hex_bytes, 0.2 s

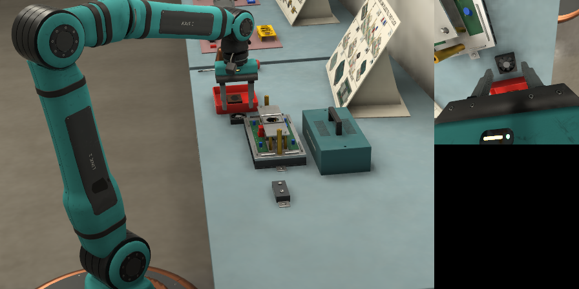R 16 732 1769, 0 100 0, -100 0 -7, 61. Base. Camera 782, -2 43 90, 100 5 0

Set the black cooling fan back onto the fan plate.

7FB80780A800800800721800800800
